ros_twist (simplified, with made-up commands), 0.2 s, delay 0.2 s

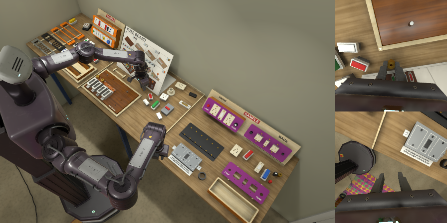R 424 -338 132, 0 1 -100, 71 -71 0, 37. L 625 163 35, 0 0 -100, 2 100 0, 19. Base. Camera 215 -730 1270, 30 44 -85, 83 -56 0

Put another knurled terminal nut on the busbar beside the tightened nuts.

right_twist: {linear: {x: 0.000, y: 0.000, z: 0.000}, angular: {x: 0.00, y: 0.00, z: 0.00}}
right_gripper: {position: 0.037}
left_twist: {linear: {x: -0.059, y: 0.042, z: 0.144}, angular: {x: 0.01, y: -0.01, z: 0.09}}
left_gripper: {position: 0.000}
cmd_vel: {linear: {x: 0.000, y: 0.000}, angular: {z: 0.00}}
